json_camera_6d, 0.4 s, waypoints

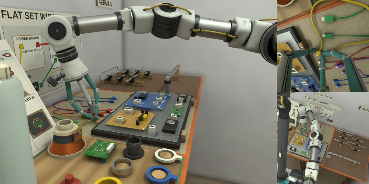R -151 80 731, 26 87 42, -45 -28 85, 15, tips 0 -29 199, 6 3 200, -6 3 200. Base. Camera 1042, 1 -96 -29
{"arm": {"position": [-0.151, 0.080, 0.731], "rotation": [-0.855, 0.410, -0.318, -0.449, -0.276, 0.850], "gripper": 0.015, "thumb": [0.000, -0.029, 0.199], "index": [0.006, 0.003, 0.200], "middle": [-0.006, 0.003, 0.200]}, "base": [0.000, 0.000, 0.000]}

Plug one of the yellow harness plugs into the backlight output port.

{"arm": {"position": [-0.151, 0.079, 0.731], "rotation": [-0.855, 0.410, -0.318, -0.448, -0.276, 0.850], "gripper": 0.000, "thumb": [0.000, -0.013, 0.199], "index": [0.005, 0.003, 0.200], "middle": [-0.005, 0.003, 0.200]}, "base": [0.000, 0.000, 0.000]}
